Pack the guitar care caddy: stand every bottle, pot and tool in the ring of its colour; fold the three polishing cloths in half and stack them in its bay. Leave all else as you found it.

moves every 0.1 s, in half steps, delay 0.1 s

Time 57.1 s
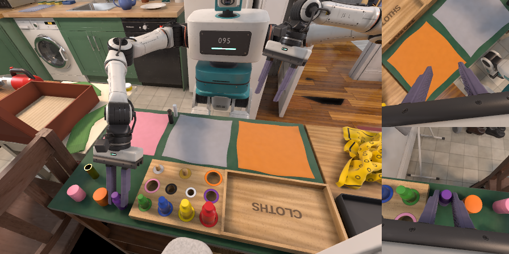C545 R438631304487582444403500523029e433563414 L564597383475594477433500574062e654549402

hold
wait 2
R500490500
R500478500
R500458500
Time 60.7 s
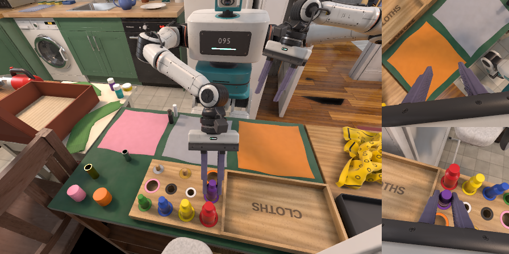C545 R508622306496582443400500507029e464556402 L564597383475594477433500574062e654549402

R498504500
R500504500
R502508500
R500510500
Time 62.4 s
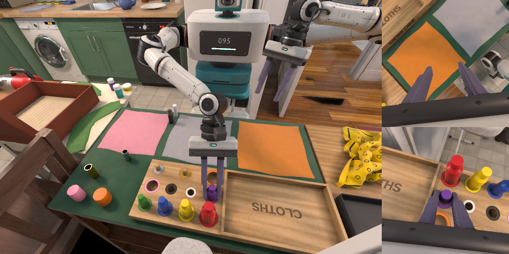C545 R508628306496582443400500507029e464558401 L564597383475594477433500574062e654549402

hold
hold
hold
hold
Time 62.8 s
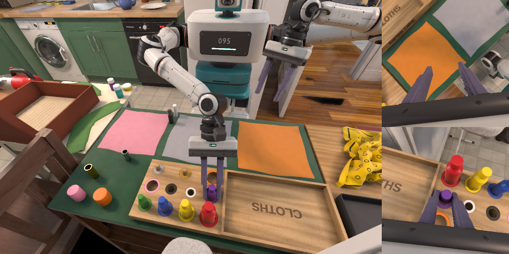C545 R508629306496582443400500507032e464558401 L564597383475594477433500574062e654549402

hold
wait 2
R501490504
R502478510
R502458516
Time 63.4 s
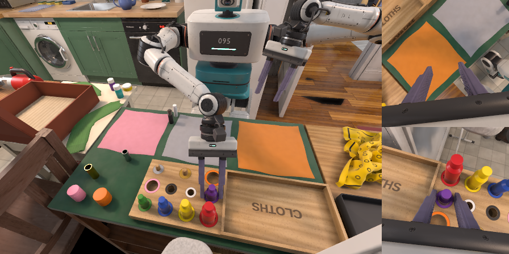C545 R508628306496582443400500507042e464558402 L564597383475594477433500574062e654549402

R499442523
R495428532
R485424534500502500504
R456444531500504500500
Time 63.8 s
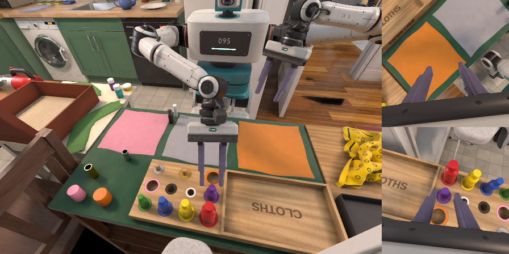C545 R508616311496582443400500507042e459550404 L564597383475594477433500574062e654549402

R428472525500504500508
R410492519502506500500
R407498515502506500504e436492533
R407500515500506500500
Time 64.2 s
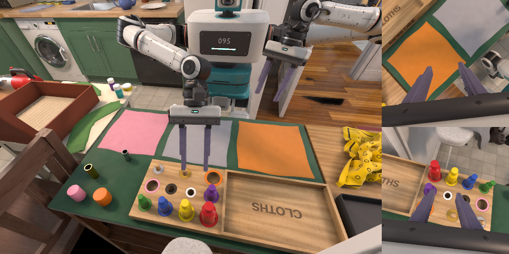C545 R494608317494582443401500511050e447545410 L564597383475594477433500574062e654549402

R405500514500506500503
R405502514500506500500
R407500513500506502500
R407500507500506502500
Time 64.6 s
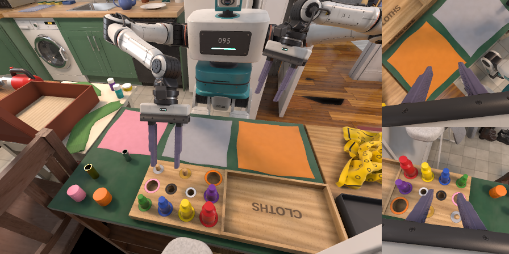C545 R473608321492582443401501515057e433545419 L564597383475594477433500574062e654549402

R405500499502506500500
R406502493502508500500e473506525
R407500489500508500500
R409498486500508500500
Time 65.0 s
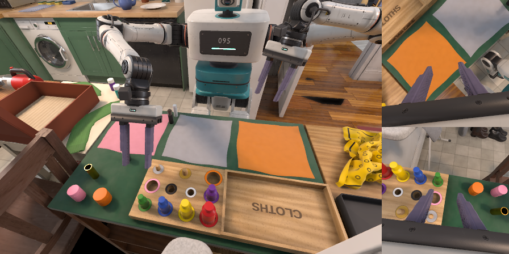C545 R452608321489582444402500520057e425547425 L564597383475594477433500574062e654549402

R406502485500508500500
R410512482500508500500
R419526478500506502500
R447546473
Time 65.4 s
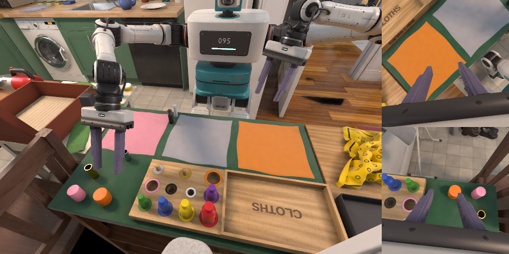C545 R432609318486582445403501525057e421551428 L564597383475594477433500574062e654549402

R475564471498502500500
R490566474
R493556477
R496544482
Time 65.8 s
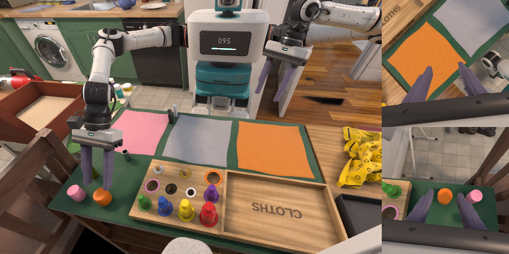C545 R424622312485582445404501527057e423558424 L564597383475594477433500574062e654549402

R497534486
R498522490
R499514496
R500506498
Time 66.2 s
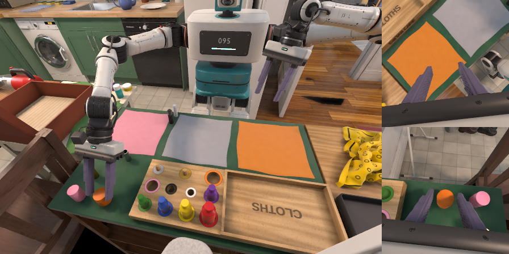C545 R423629309485582445404500527057e426563420 L564597383475594477433500574062e654549402

hold
hold
hold
R500500500500500500491
hold
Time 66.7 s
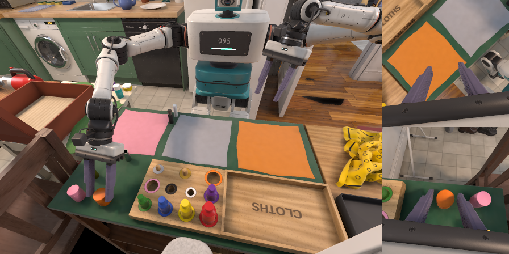C545 R423630309485582445404500527057e426563420 L564597383475594477433500574062e654549402

hold
R500500500500500500491
hold
R500500500500500500491
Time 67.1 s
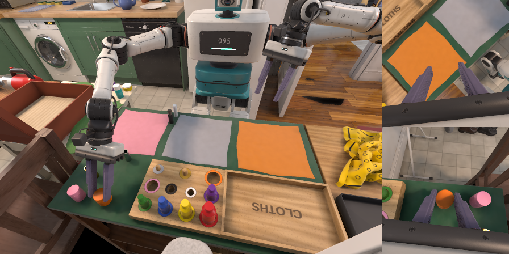C545 R423630309485582445404500527042e426563420 L564597383475594477433500574062e654549402

hold
R500500500500500500491
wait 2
R500490500
R500478500
R502456500e502472501
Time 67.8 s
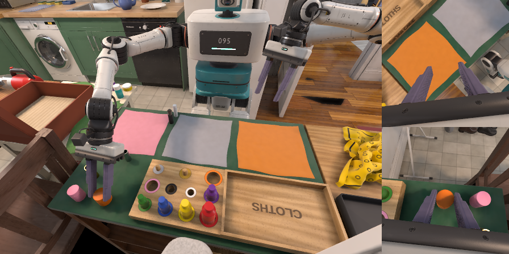C545 R423630309485582445404500527041e426563420 L564597383475594477433500574062e654549402

R502440501
R514428507500498502500
R530430514
R554452522500496500500
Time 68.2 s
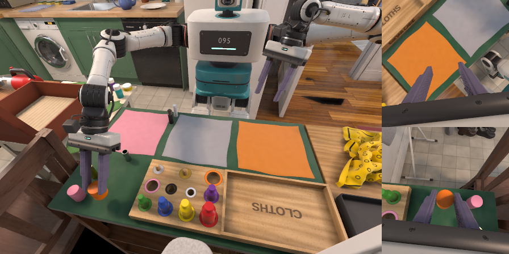C545 R424617310485582444404500527041e426556421 L564597383475594477433500574062e654549402

R573480532500494500500
R582496536500494500500
R584500536502492500500
R584500536502492500500
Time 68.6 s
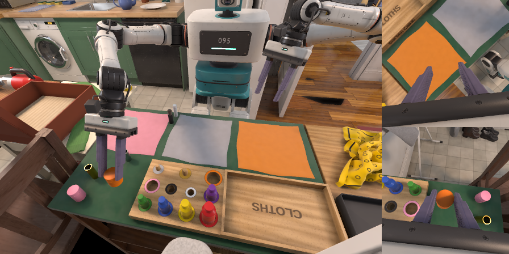C545 R439611316486581443403499523041e424550425 L564597383475594477433500574062e654549402

R586500534501494498500
R586498527501494498500
R588500519500494500500e525482484
R592502507500494500500e537484473
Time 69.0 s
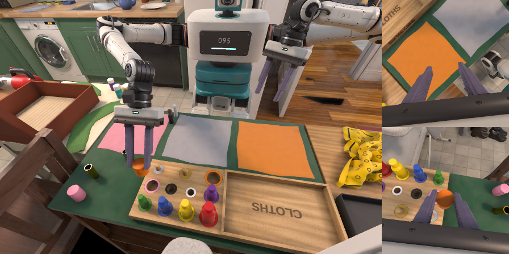C545 R458611323489582443402500518041e426548424 L564597383475594477433500574062e654549402

R592502499500494500500e544490467
R591502495502494500500e549494464
R591502493500494500500e550496466
R591502495500494500500e552496467
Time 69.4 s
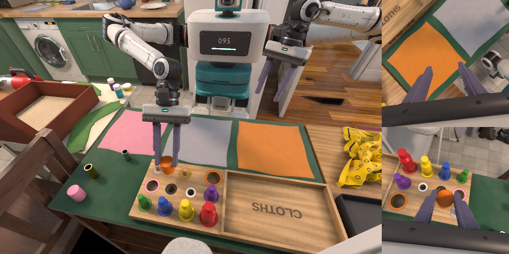C545 R478611323492582443401500514041e435545418 L564597383475594477433500574062e654549402

R591502495500494500500e556498469
R591502495500494498500e559500470
R589504494498494499500
R575514495
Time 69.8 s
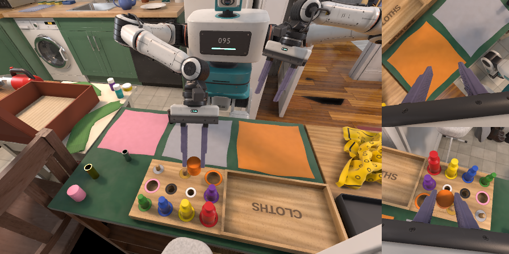C545 R498612322494582443400500510041e448544410 L564598383475594477433500574062e654549402

R557526497500496500500
R531532499
R510534500
R502528500
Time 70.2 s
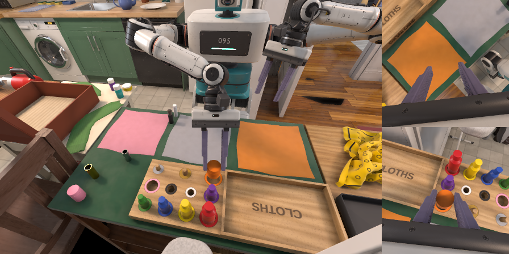C545 R511617321496582443400500507041e456547406 L564597383475594477433500574062e654549402

R500516500
R500506502
hold
R500500500
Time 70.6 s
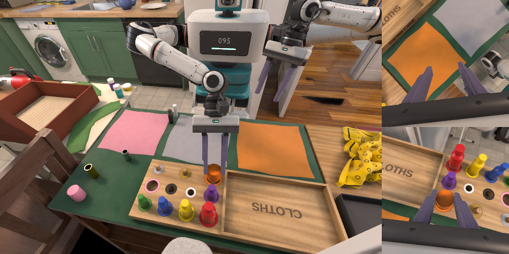C545 R511621321496582443400500507041e456549405 L564597383475594477433500574062e654549402

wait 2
R500502500
R500504498
R500504498
R500504500
R500506500
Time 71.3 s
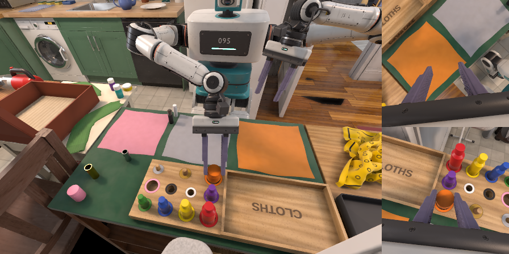C545 R511621320496582443400500507041e457550405 L564597383475594477433500574062e654549402

R500508500
R500510500
R500510500
R500510500
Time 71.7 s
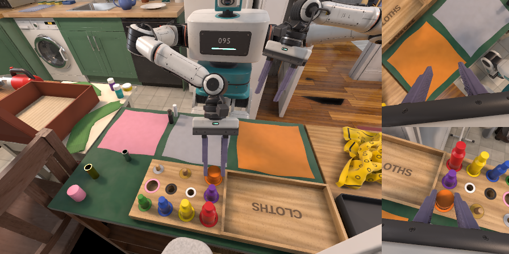C545 R511623320496582443400500507041e457551405 L564597383475594477433500574062e654549402

R500510500
R500510500
R500508500
R500508500
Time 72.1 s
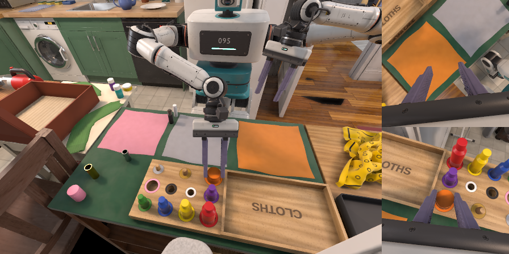C545 R511626320496582443400500507041e457552404 L564597383475594477433500574062e654549402

R500510500
R500510500
R500508500
hold
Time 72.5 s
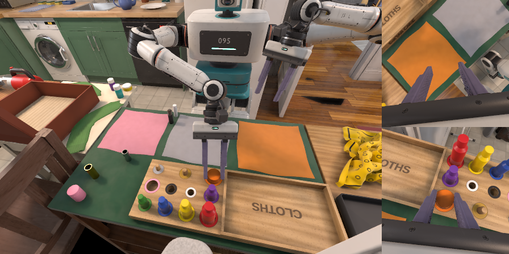C545 R511628320496582443400500507041e457553404 L564597383475594477433500574062e654549402

hold
R500506500500500502513
hold
hold
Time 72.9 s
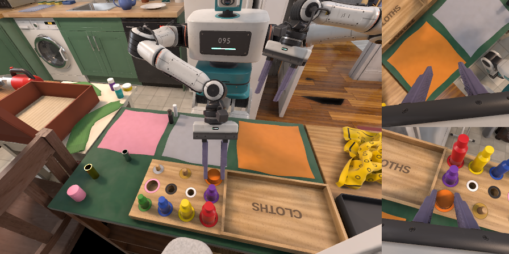C545 R511628320496582442400499507041e457553404 L564597383475594477433500574062e654549402

R498506500
hold
hold
R500498500
hold
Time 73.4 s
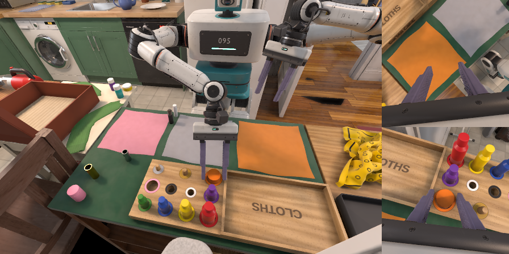C545 R511628320495582443400499507054e457553404 L564597383475594477433500574062e654549402

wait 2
R501492504
R500480508
R501460514
R499444521
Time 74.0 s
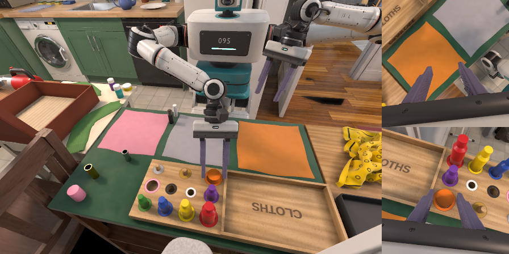C545 R511626321495582442400499507054e457552405 L564597383475594477433500574062e654549402

R481438523500502500500e476460520
R459442520501504498500e463460527
R434464507502506500500
R417488497500508500500
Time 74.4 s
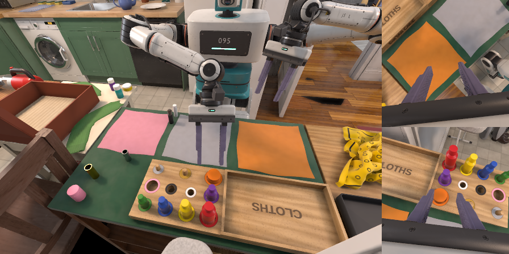C545 R507613326495582442400500508054e451544409 L564597383475594477433500574062e654549402

R410502492500508500500
R410502492500506500500
R410500492500506500500
R410500492500508500500
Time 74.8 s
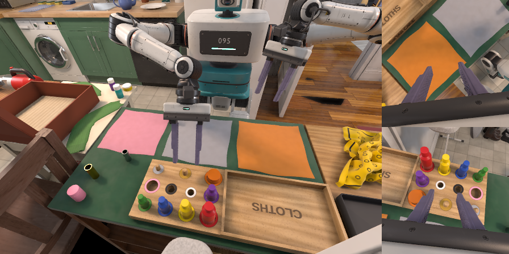C545 R488612325492582443401500513054e439544415 L564597383475594477433500574062e654549402

R409500490500508500500
R409500490500508500500e467504524
R410500492500508500500e469502526
R410500492500508500500
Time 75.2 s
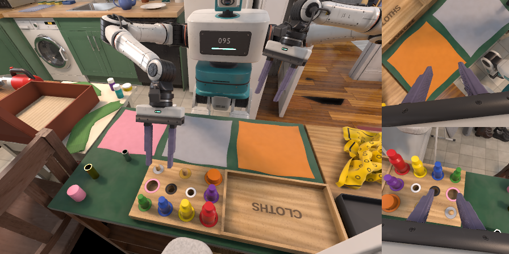C545 R468612323489582443402500519054e430546421 L564597383475594477433500574062e654549402

R410500492500508500500
R410500492500508500500
R410500492500508502500
R410500492500508502497
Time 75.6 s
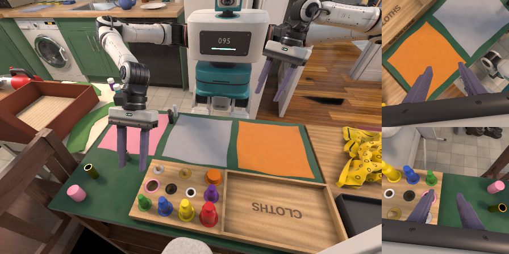C545 R448612322486582444403501525054e424548426 L564597383475594477433500574062e654549402

R410500492500508500500
R410500492500508500500
R410500492500508500500e490506510
R412500492500508500500
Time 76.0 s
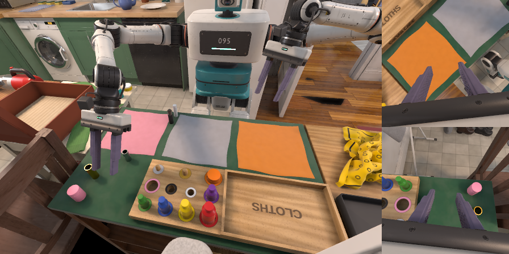C545 R428612320483582445405500530051e420552429 L564597383475594477433500574062e654549402

R410502492500508500500
R413510489500506500500
R433530485498504500500
R456550479499504502500
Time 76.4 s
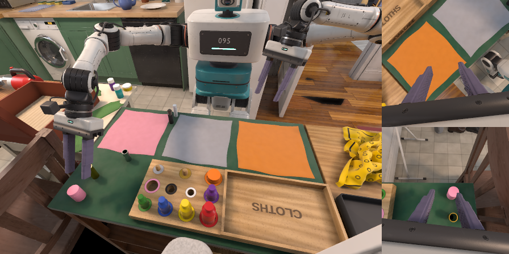C545 R408613318480582447406501535051e419554429 L564597383475594477433500574062e654549402

R477558479
R490552482
R495542487
R497534488
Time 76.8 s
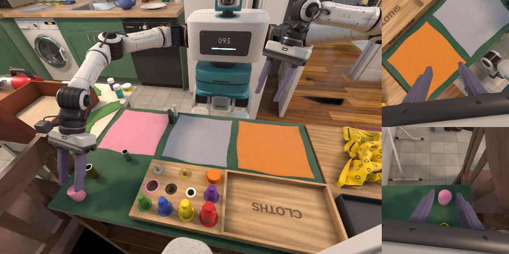C545 R401624314479582447407500537051e422561425 L564597383475594477433500574062e654549402

R498522492
R499514494
hold
hold
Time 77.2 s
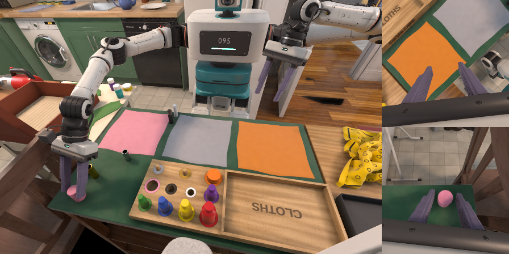C545 R401630313479582447407500537051e423565423 L564597383475594477433500574062e654549402

hold
hold
R500500500500500498491
hold
hold
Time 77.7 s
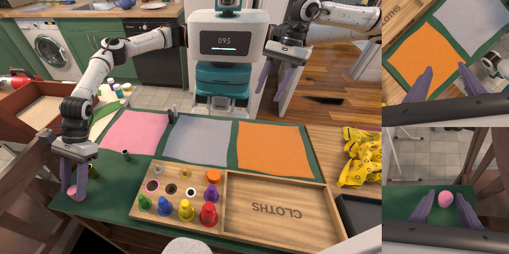C545 R401630312479582446407501537051e423565423 L564597383475594477433500574062e654549402

hold
hold
R500500500500500500491
hold
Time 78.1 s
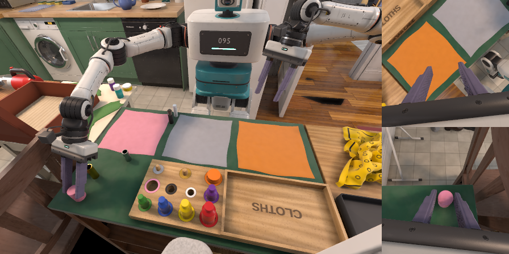C545 R401630312479582446407501537035e423565423 L564597383475594477433500574062e654549402

R500500500500500500491
hold
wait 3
R500490500
R500478500
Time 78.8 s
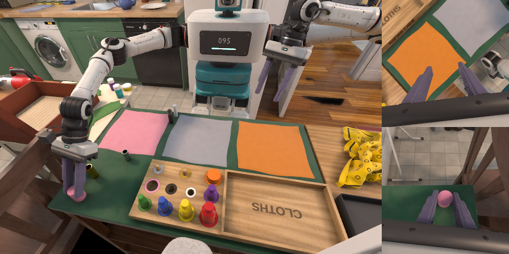C545 R401630312479582446407501537034e423565423 L564597383475594477433500574062e654549402

R500458500
R504442501
R521434501500498502500
R542440503
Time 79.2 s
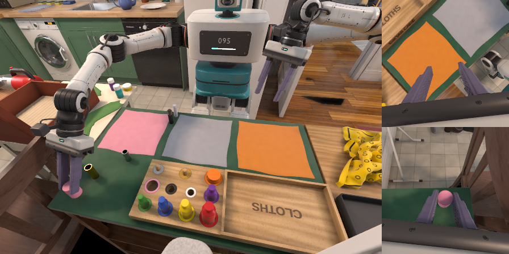C545 R401622312479582446407501537034e423561423 L564597383475594477433500574062e654549402

R563464504502496500500
R579488504502494500500e503474505
R588500506500492500500
R590498506500492500500
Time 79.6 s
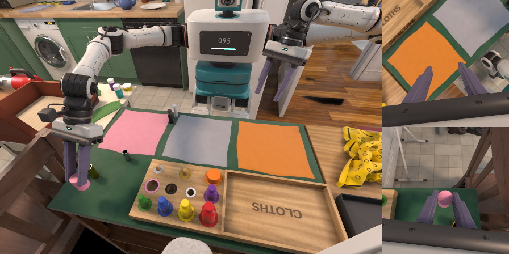C545 R414613313480582446406500534034e423555424 L564597383475594477433500574062e654549402

R588500506500494500500
R588500506500494500500
R586500507502494500500
R588500506501492498500
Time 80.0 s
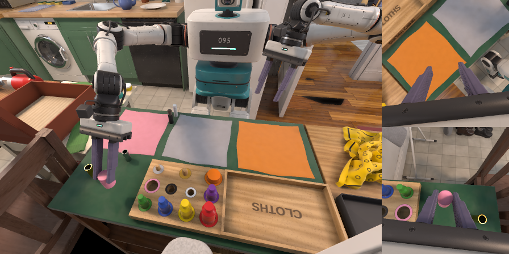C545 R433613314483582445404499529034e425551424 L564597383475594477433500574062e654549402

R588500506500492498500
R585500505500494500500e527484484
R575508503500494500500
R561518504
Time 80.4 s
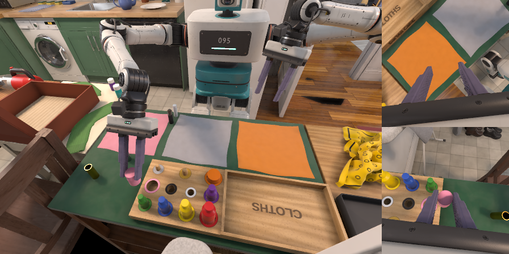C545 R452613315486582444403500525034e430549420 L564597383475594477433500574062e654549402

R533528503
R513532501500498500500
R504528501
R500516500
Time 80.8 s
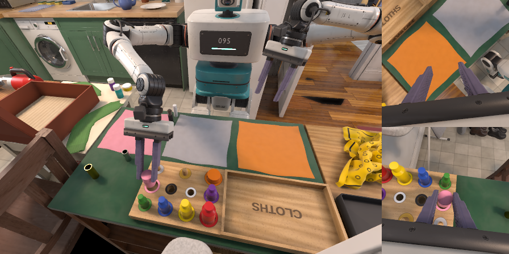C545 R461619316487582444403500522034e433550418 L564597383475594477433500574062e654549402

hold
hold
hold
R500502500
hold
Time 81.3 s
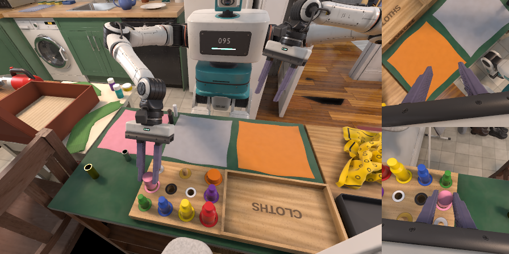C545 R461621316487582444402500522034e432551417 L564597383475594477433500574062e654549402

R502504500
R502504500
R500506500
R500508500
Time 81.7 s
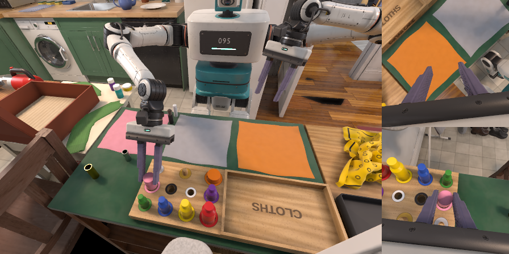C545 R461621316487582444402500522034e433551417 L564597383475594477433500574062e654549402

R500510500
R500510500
R500510500
R500510502
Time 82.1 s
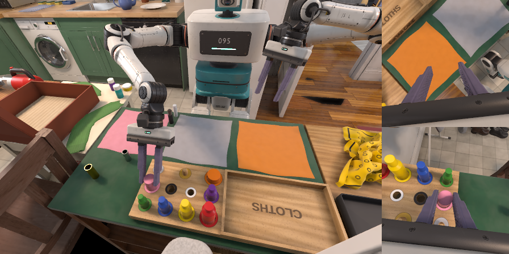C545 R461624316487582444402500522034e433552417 L564597383475594477433500574062e654549402

R500508502
R500508500
R500510500
R500510500
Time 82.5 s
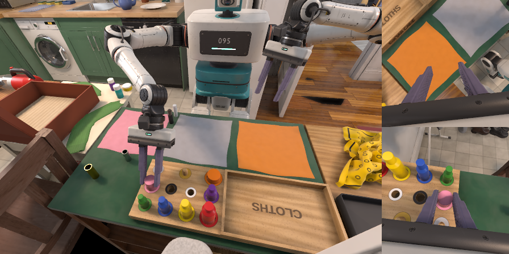C545 R461626316487582444402500522034e433553417 L564597383475594477433500574062e654549402

R500510500
R500510500
R500506500
R500506500
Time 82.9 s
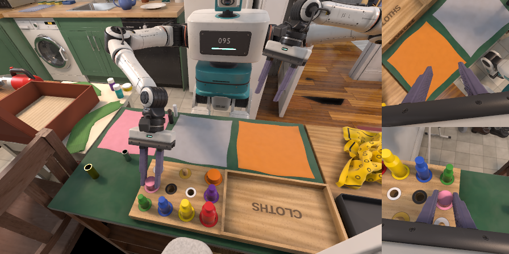C545 R461627316487582444402500522034e433554416 L564597383475594477433500574062e654549402

hold
hold
R500500500500500500500
hold
hold
hold
R500500500500500500514
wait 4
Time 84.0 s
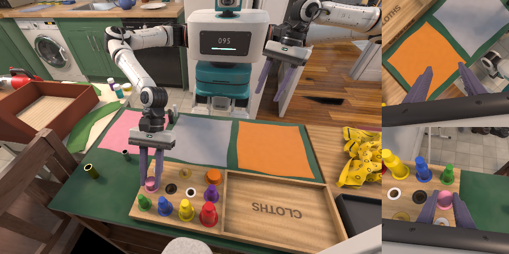C545 R461627316487582444402500522037e432554416 L564597383475594477433500574062e654549402

hold
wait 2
R501492504
R502480508
R501460514
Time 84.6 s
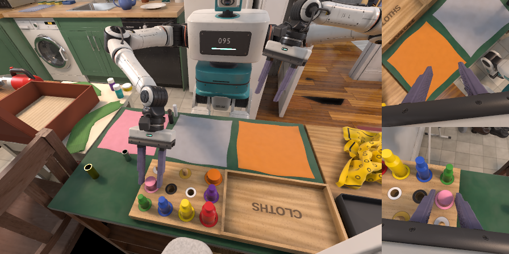C545 R461626317487582444402500522048e432554417 L564597383475594477433500574062e654549402

R497446521
R469448528502504500500
R444462531502506500497
R422480528500506500500
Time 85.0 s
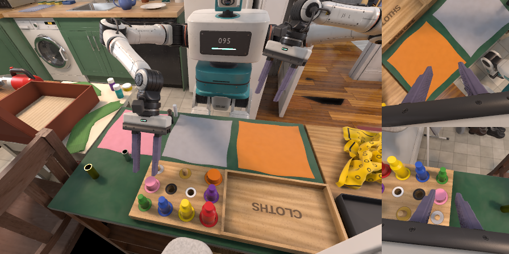C545 R457616322486582444403500524048e428549421 L564597383475594477433500574062e654549402

R413492524500506500500e460498542
R409500523502508500500
R411500523502508500500
R411502523500508502500
